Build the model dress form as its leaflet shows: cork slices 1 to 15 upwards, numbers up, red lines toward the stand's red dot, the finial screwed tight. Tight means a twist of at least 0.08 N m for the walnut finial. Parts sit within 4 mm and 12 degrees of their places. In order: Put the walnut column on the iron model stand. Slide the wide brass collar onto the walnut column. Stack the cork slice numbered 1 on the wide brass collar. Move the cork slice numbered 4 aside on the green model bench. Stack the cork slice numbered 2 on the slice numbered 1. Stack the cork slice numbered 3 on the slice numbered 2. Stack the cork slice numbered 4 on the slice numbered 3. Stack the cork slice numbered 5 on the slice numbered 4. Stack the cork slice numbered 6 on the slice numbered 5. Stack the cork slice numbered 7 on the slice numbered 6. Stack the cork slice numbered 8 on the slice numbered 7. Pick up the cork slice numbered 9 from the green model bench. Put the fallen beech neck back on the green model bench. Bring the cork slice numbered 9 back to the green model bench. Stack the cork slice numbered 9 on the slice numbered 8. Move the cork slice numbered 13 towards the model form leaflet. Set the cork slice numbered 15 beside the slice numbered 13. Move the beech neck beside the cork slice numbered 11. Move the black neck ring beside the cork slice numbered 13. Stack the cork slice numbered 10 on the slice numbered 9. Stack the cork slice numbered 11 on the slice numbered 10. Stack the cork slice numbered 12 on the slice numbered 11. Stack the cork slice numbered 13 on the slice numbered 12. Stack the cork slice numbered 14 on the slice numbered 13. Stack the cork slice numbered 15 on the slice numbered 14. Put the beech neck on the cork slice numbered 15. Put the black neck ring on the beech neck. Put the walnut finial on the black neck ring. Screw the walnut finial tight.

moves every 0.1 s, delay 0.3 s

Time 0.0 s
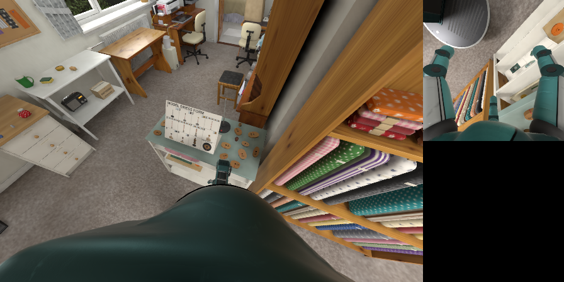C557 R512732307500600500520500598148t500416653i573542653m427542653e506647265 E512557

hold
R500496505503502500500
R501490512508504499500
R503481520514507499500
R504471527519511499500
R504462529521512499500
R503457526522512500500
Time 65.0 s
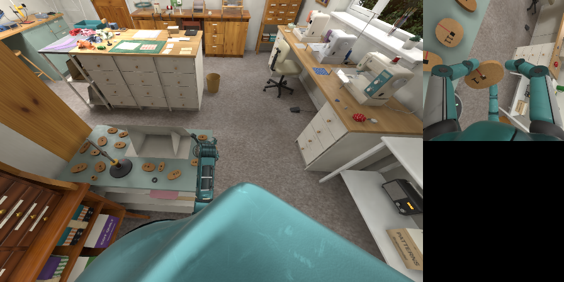C553 R502666362539570560591459490058t500461652i529517651m466520652e492646266 E446553

R489474522509475481500
R487474520508475482500
R485475518508475482500
R483476517508475482500
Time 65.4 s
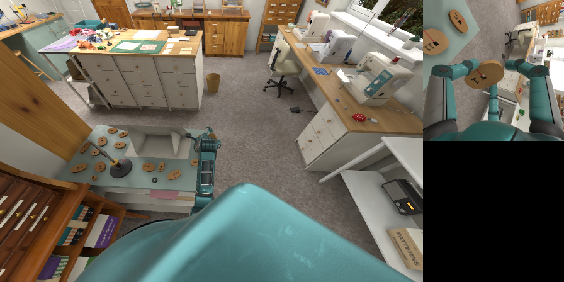C553 R500655373529551581575435513058t500461652i529517651m466520652e492645270 E446553

R481477514508475481500
R480476512508475481500
R479478510508475482500
R478479509508475482500
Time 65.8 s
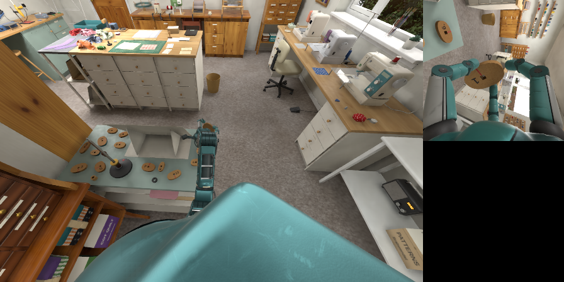C553 R493643382508535593547416527058t500461652i529517651m466520652e493642276 E446553

R477480506508475482500
R477481504508474482500
R477482502508474482500
R477483500508475482500
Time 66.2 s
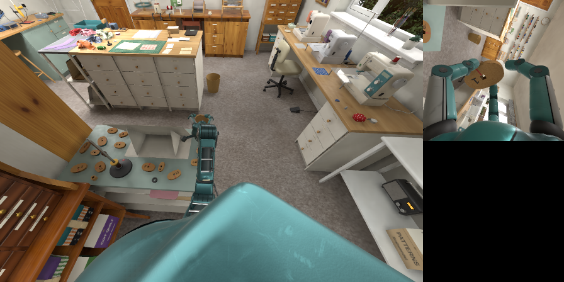C553 R483634386481525595511405527058t500461652i529517651m466520652e493639282 E446553

R477484498508475482500
R477485497508475482500
R477485496508474483500
R477486495508474483500
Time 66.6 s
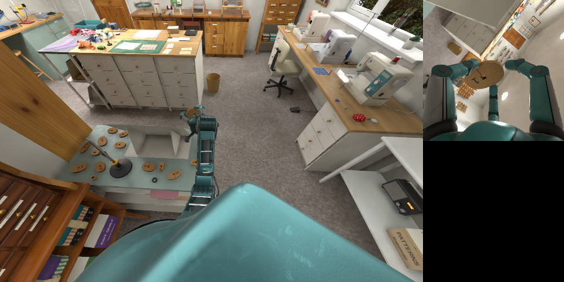C553 R472626387453523585477404514058t500461652i529517651m466520652e493635288 E446553

R478487494509475483500
R477488493509475482500
R476488492509474482500
R476488492509474483500
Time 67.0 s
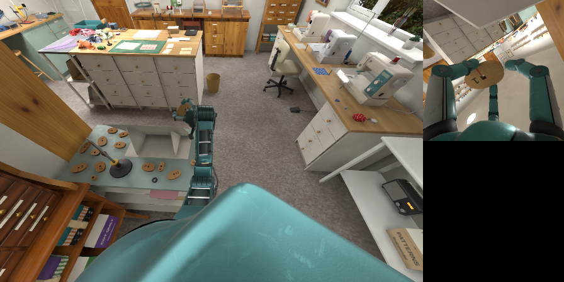C553 R462620385430529566452413489058t500461652i529517651m466520652e492630295 E446553

R475489492509475483500
R473489492510475483500
R470490492510474484500
R468490492509474484500
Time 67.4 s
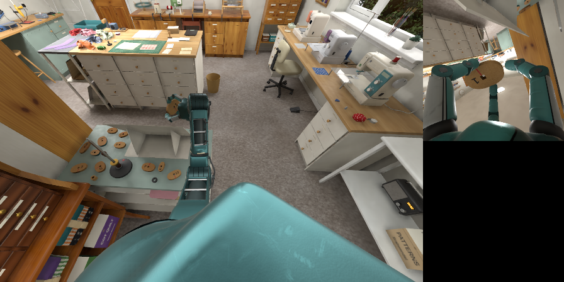C553 R452615381419542541442430457058t500461652i529517651m466520652e489624302 E446553

R464491490509474483500
R460492489510475483500
R455494487510475484500
R451495484510475484500
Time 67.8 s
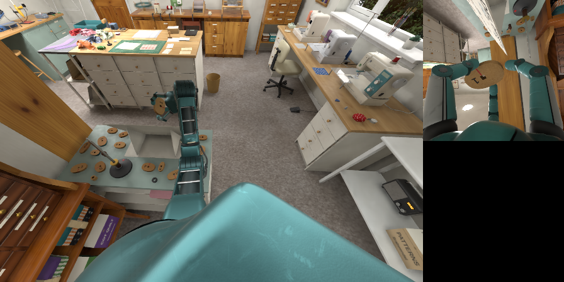C553 R439611377420558517450452428058t500461652i529517651m466520652e482616308 E446553

R447497481510475483500
R445499478509475483500
R444501474509475483500
R444502471509476484500
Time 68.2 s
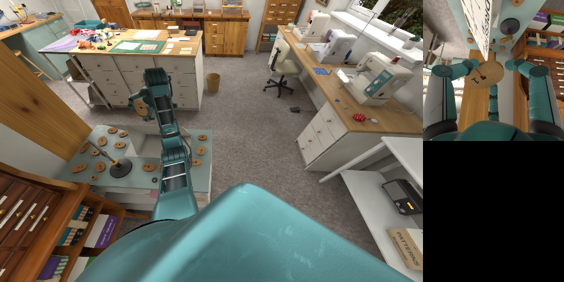C553 R421609371434575498473474407058t500461652i529517651m466520652e468607311 E446553

R445504467510477484500
R447506464510478483500
R450507460511478483500
R453507460511479483500
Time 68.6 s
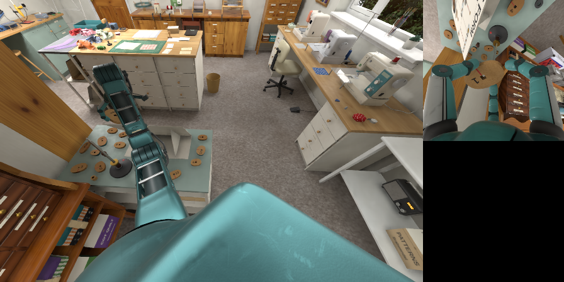C553 R395610358461591489509492401058t500461652i529517651m466520652e444598304 E446553

R463507465509482486500
R473505474507486489500
R484504486505491493500
R491502494503495496500
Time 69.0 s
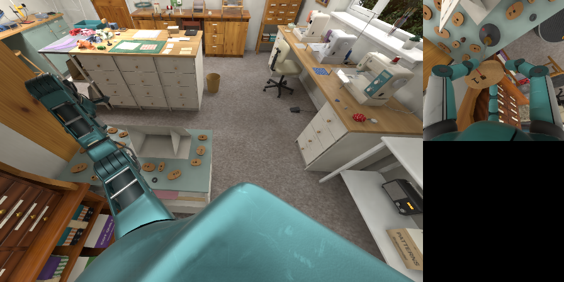C553 R377613344486599494536500407058t500461652i529517651m466520652e431594294 E446553

R497501499
hold
hold
hold
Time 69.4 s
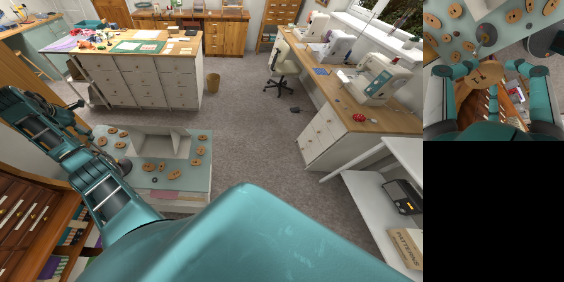C553 R368615336499600501550502413058t500461652i529517651m466520652e424591287 E446553

R500500500
hold
Rm506498499
hold
R500500501m506498499
R499501508m506498499
R498503515m506498499
R498507519500499500500m506498499
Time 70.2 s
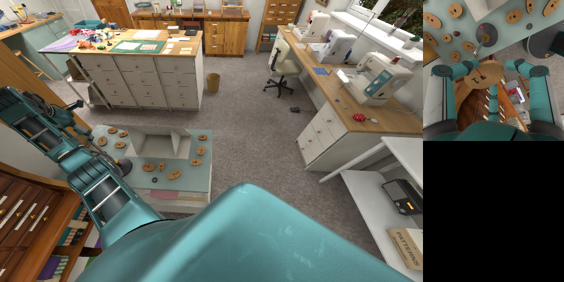C553 R368615337498600501550502413058t500461652i529517651m466520652e424591287 E446553

R499509519m506498499
R499509514m506498499
R499507509m506498499
R499504505m506498499
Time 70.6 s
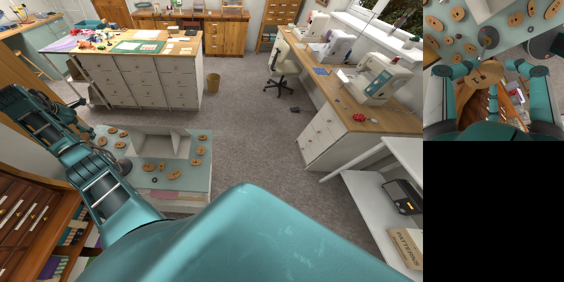C553 R368616342499600501550501414057t500461652i529517651m466520652e425587290 E446553

R500502503m506498499
R500503501m506498499
R500506500m506498499
R500507500m506498499
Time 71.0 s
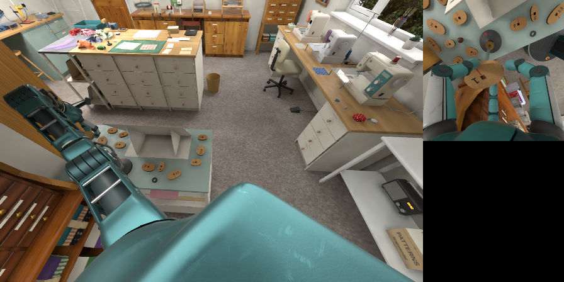C553 R367620346499600501551501414057t500461652i529517651m466520652e425585292 E446553

R500509500m506498499
R500510500m506498499
R500512500m506498499
R500514500m506498499
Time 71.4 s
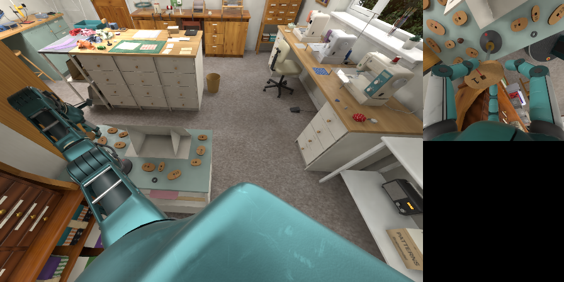C553 R367622347499600501551502414057t500461652i529517651m466520652e426586292 E446553

R500518500500500502500m506498499
R501526500500500511500m506498499
R503536500500500520500m506498499
R504547500500500523500m506498500
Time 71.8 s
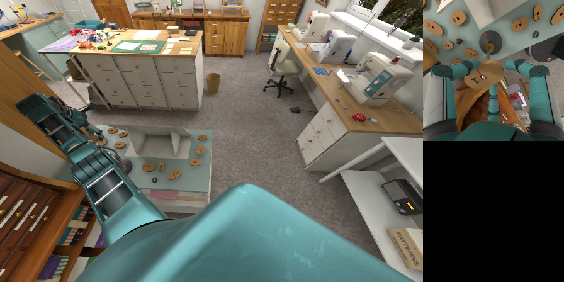C553 R367627347499600501551502414057t500461652i529517651m466520652e426589291 E446553

R503554500500500521500m506498499
R501558500500500513500m506498499
R500558500m507498499
R500552500m506498499
